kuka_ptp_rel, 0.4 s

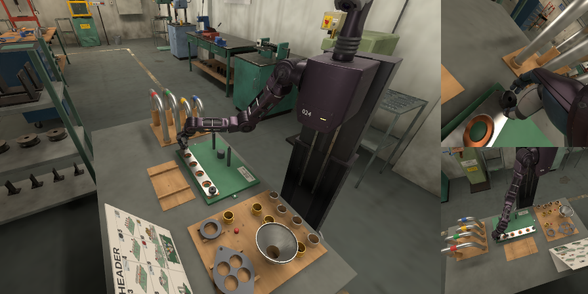R joints 5 27 34 74 -11 -72 57, 328 -579 47, -1 1 -100, -1 -100 -1, 37, tips 10 13 105, 20 63 105, 5 63 105, -9 34 55, -18 32 50. Torso joints 762. Base. Camera 785 266 741, -53 -60 -60, -76 65 1

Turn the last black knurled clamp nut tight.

PTP_REL {A1 -6.49, A2 -2.65, A3 1.89, A4 9.22, A5 1.83, A6 -1.85, A7 -1.97}
GRIP(34.6)
